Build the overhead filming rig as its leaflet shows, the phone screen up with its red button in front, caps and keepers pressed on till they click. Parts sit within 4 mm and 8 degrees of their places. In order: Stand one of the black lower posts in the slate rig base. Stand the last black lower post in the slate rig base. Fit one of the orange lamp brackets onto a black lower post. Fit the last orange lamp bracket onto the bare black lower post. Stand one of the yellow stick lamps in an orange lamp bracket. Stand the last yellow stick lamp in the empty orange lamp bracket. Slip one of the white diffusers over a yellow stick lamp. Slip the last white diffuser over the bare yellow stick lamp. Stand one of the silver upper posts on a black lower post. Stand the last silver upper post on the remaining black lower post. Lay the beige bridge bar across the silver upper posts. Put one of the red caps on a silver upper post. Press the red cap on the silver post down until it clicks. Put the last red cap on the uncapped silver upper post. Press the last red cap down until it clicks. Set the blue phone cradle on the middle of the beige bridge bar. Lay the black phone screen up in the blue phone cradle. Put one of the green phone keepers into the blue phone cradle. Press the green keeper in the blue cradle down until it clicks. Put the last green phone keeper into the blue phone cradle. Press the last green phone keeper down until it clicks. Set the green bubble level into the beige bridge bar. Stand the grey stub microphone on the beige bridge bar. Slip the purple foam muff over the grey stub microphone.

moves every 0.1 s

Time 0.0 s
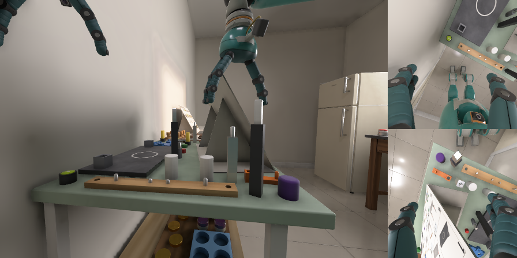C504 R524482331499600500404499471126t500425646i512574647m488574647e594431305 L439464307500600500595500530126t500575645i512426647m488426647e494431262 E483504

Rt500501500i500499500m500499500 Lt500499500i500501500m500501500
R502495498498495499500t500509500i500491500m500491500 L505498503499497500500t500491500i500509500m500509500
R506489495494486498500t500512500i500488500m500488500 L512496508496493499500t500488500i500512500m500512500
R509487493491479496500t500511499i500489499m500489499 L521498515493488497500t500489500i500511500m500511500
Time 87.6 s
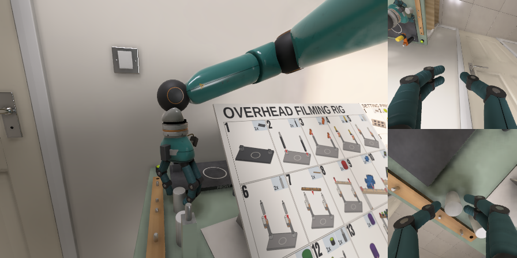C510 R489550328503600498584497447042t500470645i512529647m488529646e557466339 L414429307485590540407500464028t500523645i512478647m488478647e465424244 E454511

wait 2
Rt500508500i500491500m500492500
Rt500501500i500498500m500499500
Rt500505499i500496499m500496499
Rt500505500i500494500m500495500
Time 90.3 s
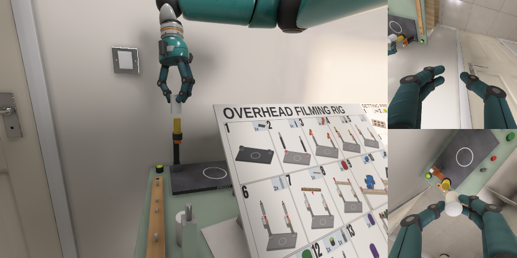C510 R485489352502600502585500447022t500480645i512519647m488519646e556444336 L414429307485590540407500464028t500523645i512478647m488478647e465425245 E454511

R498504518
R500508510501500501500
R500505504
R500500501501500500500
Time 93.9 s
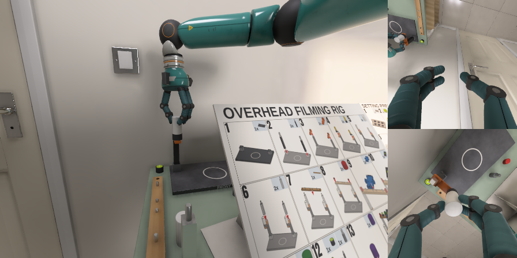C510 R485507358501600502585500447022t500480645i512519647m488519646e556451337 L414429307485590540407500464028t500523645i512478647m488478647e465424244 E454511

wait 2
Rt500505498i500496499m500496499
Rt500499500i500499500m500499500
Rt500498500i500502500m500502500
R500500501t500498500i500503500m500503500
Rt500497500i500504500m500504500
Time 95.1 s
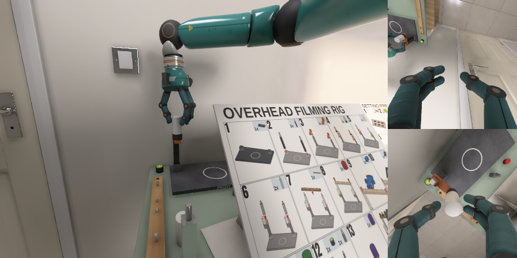C510 R485507358501600502585500447042t500470645i512529647m488529647e556451337 L414429307485590540407500464028t500523645i512478647m488478647e465424244 E454511

hold
R500499500
hold
R500498500
R500493500
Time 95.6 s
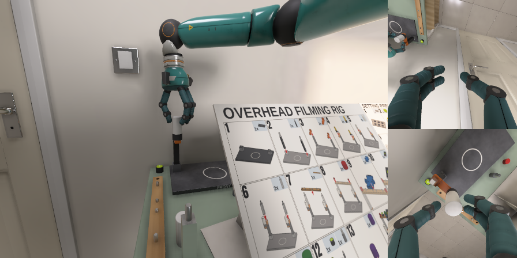C510 R485506358501600502585500447042t500470645i512529647m488529647e556451337 L414429307485590540407500464028t500523645i512478647m488478647e465424244 E454511

R500483500
R500480497499496500500
R500483491498489501500
R501492480496482501500
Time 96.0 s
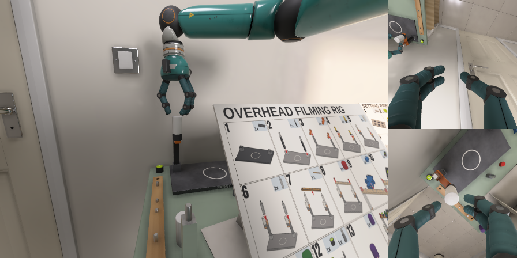C510 R485499355500600501590500456042t500470645i512529647m488529647e556449337 L414429307485590540407500464028t500523645i512478647m488478647e465424244 E454511

R504503466495475501500e511497498
R506516457495471501500
R506526454494470501500
R507536456493471499500
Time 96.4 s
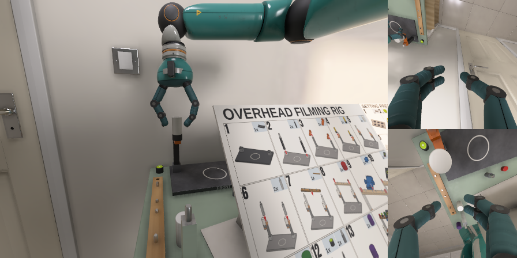C510 R487507337501600493600499497042t500470645i512529647m488529647e561450337 L414430307485590540407500464028t500523645i512478647m488478647e465425245 E454511

R507540458494471498500
R507541460494470499500
R507540461494470499500
R506537463494470498500
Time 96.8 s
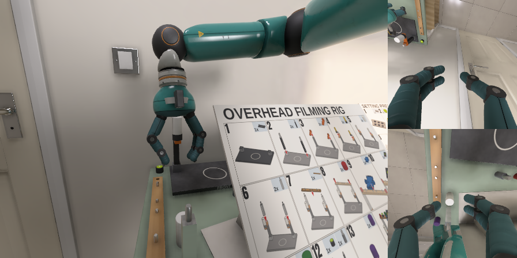C510 R490525320508599487591498541042t500470645i512529647m488529647e560457338 L414430307485590540407500464028t500523645i512478647m488478647e465425244 E454511

R505534467495471498500e482515503
R504530473496471497500e481514503
R503526478496470496500e478515503
R502523484496474496500
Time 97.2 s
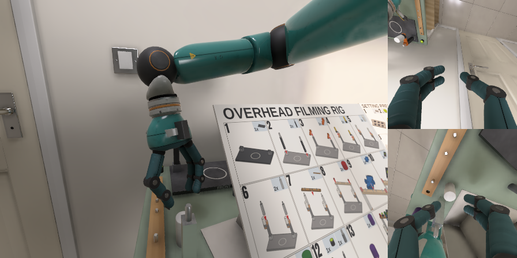C510 R492537309519597487564498576042t500470645i512529647m488529647e551463339 L414430307485590540407500464028t500523645i512478647m488478647e465424245 E454511

R500519491497481497500
R500513496499489498500
R500506498
hold
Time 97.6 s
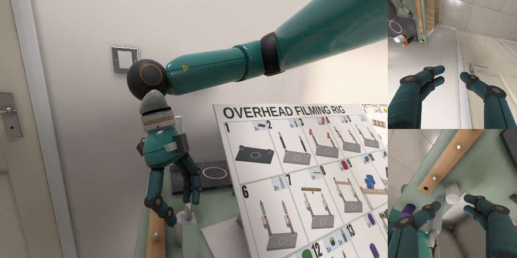C510 R492542307523597489553497585042t500470645i512529647m488529647e546467340 L414429307485590540407500464028t500523645i512478647m488478647e465424244 E454511

hold
R501509500
R501518500
R501519500
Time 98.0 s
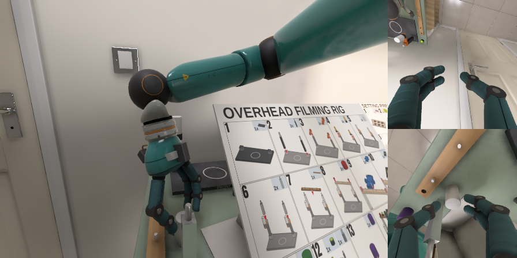C510 R493547307523597488553497585042t500470645i512529647m488529647e546469340 L414429307485590540407500464028t500523645i512478647m488478647e465424244 E454511

R500515500
R500509499
R500503499500500500500
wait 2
Rt500504500i500495500m500496500
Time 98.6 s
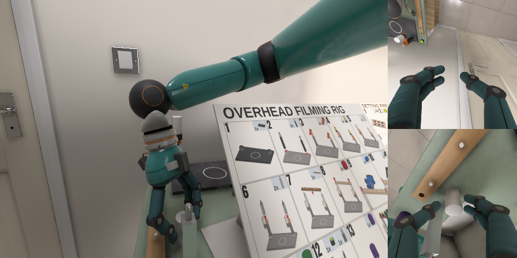C510 R493550307523597488553497585042t500470645i512529647m488529647e546472339 L414429307485590540407500464028t500523645i512478647m488478647e465424244 E454511

Rt500511500i500489500m500489500
Rt500503499i500497499m500497499
Rt500502500i500497500m500498500
Rt500501500i500499500m500499500
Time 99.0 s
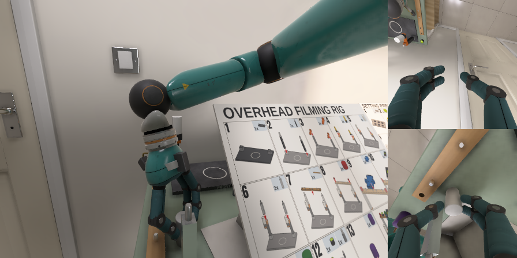C510 R493550307523597488553497585031t500475645i512523646m488523646e546472339 L414429307485590540407500464028t500523645i512478647m488478647e465424244 E454511

Rt500506499i500495499m500495499
Rt500502500i500497500m500497500
Rt500501500m500499500
Rt500505499i500496499m500497499
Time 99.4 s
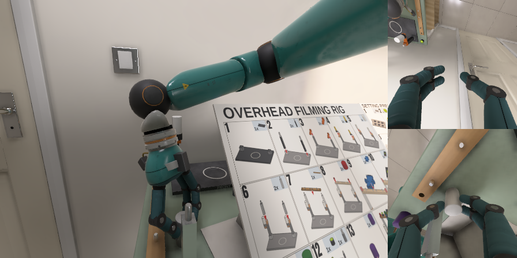C510 R493550307523597488553497585026t500478645i512521647m488521646e546472339 L414429307485590540407500464028t500523645i512478647m488478647e465424244 E454511

Rt500509497i500493498m500494498
R500498501t500510497i500492498m500493498
R501488502t500510497i500491497m500492498
R504477505500500499500
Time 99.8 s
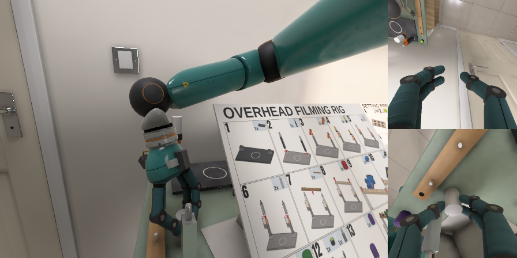C510 R493548307523597488553497585023t500480645i512520646m488520646e546471339 L414429307485590540407500464028t500523645i512478647m488478647e465424244 E454511

R510468513500500496500
R517464522501500494500i500492498
R524462531502500494500
R530462537504500495500e531472495
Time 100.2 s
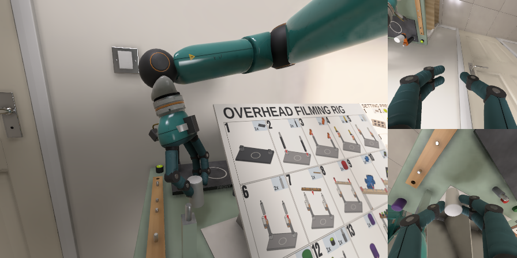C510 R500533316529595490553493584023t500480645i512519646m488519646e554462339 L414429307485590540407500464028t500523645i512478647m488478647e465424244 E454511

R534464540506500498500
R536464541508499502500
R538466541506499503500
R537465541503500504500
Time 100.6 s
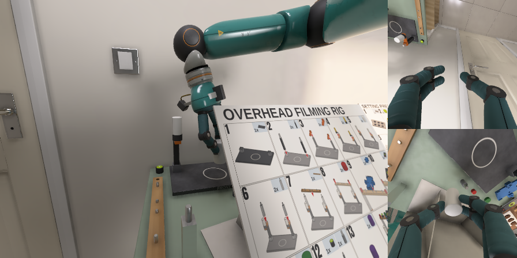C510 R515518334528596499553486584023t500480645i512519646m488520646e573451334 L414430307485590540407500464028t500523645i512478647m488478647e465425244 E454511

R538466541499500503500
R538466541497500503500
R538465540496500503500
R538466539497500504500
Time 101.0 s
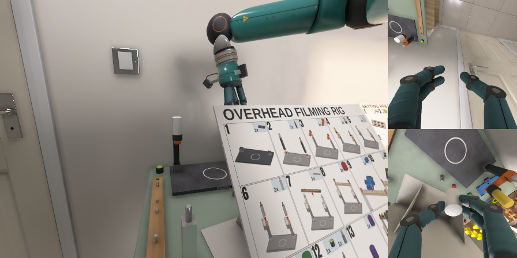C510 R532503351522597495554492584023t500480645i512519646m488520646e588446326 L414430307485590540407500464028t500523645i512478647m488478647e465425244 E454511

R535471537500499505500
R533476534503499506500
R528482530504500504500
R523488526503500501500
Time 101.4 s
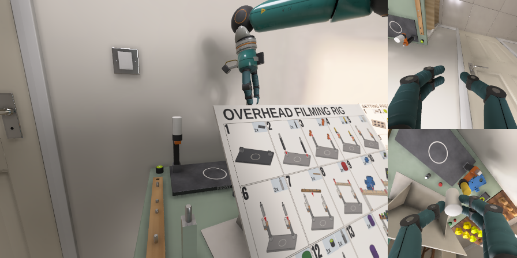C510 R546492366514599497554495584023t500480645i512519646m488520646e595443321 L414430307485590540407500464028t500523645i512478647m488478647e465425244 E454511

R515497519499500496500
R509504513495500492500
R504505506495500494500
R501502502
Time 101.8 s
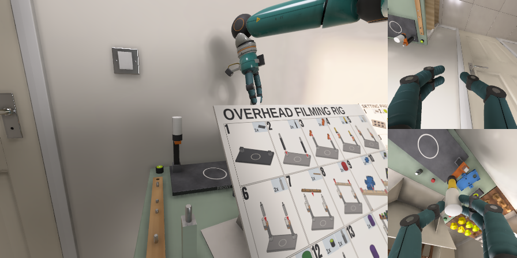C510 R551492372521598493553495584023t500480645i512519646m488520646e591445324 L414430307485590540407500464028t500523645i512478647m488478647e465425244 E454511

hold
hold
R500501500501500500500
R500503500
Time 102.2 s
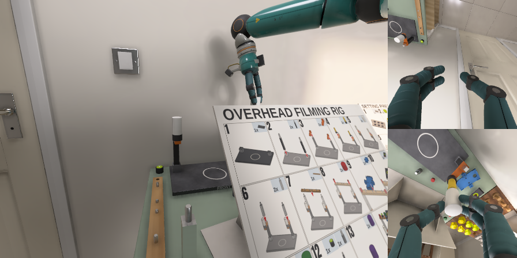C510 R551492372521598493553495584023t500480645i512519646m488520646e591445324 L414430307485590540407500464028t500523645i512478647m488478647e465425244 E454511

R501504500502500501500
R501505500502500502500
R500505499502500502500
R500506499
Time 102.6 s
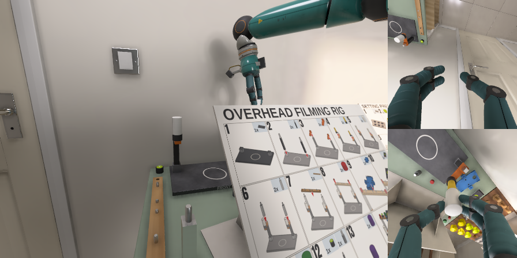C510 R551494372519598495554493584023t500480645i512519646m488520646e593445322 L414430307485590540407500464028t500523645i512478647m488478647e465425244 E454511

R500506500
R500505501500500501500
R500505501
R500505500
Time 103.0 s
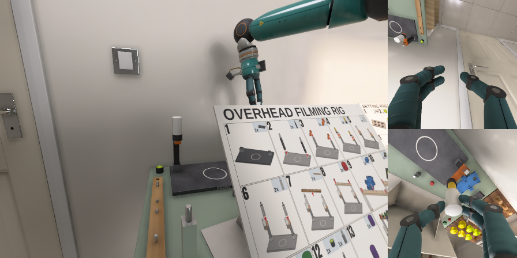C510 R551496372518598496554494584023t500480645i512519646m488520646e593445322 L414430307485590540407500464028t500523645i512478647m488478647e465425244 E454511

R500505500
R500505500
R500505500
R500505500
